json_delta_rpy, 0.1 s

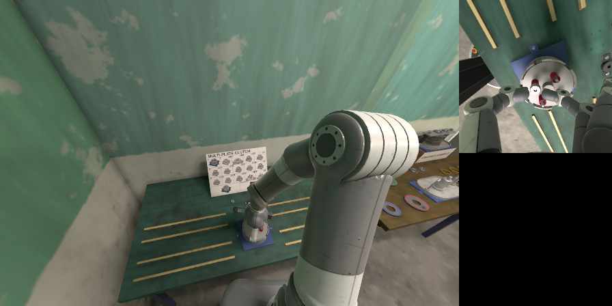R 397 51 98, 0 -1 -100, 98 -19 0, 21, tips 0 -23 158, 30 125 157, 0 21 160, -30 120 161. Base. Camera 26 159 864, 78 2 -63, 3 -100 0

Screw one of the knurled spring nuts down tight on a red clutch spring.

{"arm": {"rotation": {"roll": 0.2, "pitch": 0.0, "yaw": 11.6}}}
